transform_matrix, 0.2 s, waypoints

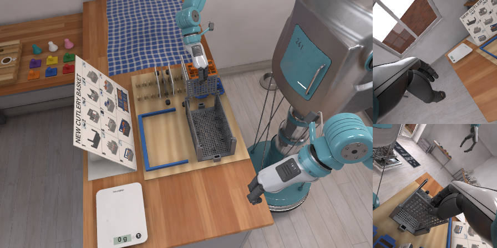R 435 -142 218, 1 9 -100, 11 99 9, 0, tips 16 39 124, 21 53 125, 5 53 125. L 480 390 393, 0 0 -100, -100 1 0, 40, tips 15 -19 124, 21 -74 125, 4 -74 125. Base. Camera 706 564 1027, -15 -54 -83, -94 34 -5
right matrix: -0.994 0.113 0.005 0.435 0.113 0.989 0.092 -0.142 0.005 0.092 -0.996 0.218; gripper: 0.000; thumb: 0.016 0.039 0.124; index: 0.021 0.053 0.125; middle: 0.005 0.053 0.125
left matrix: -0.009 -1.000 0.001 0.480 -1.000 0.009 -0.002 0.390 0.002 -0.001 -1.000 0.393; gripper: 0.040; thumb: 0.015 -0.019 0.124; index: 0.021 -0.074 0.125; middle: 0.004 -0.074 0.125
base: 0.000 0.000 0.000

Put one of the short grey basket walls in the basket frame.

right matrix: -0.994 0.112 0.005 0.434 0.112 0.990 0.091 -0.141 0.005 0.091 -0.996 0.210; thumb: 0.017 0.059 0.116; index: 0.020 0.042 0.120; middle: 0.005 0.046 0.122
left matrix: -0.010 -1.000 0.001 0.480 -1.000 0.010 -0.003 0.390 0.003 -0.001 -1.000 0.393
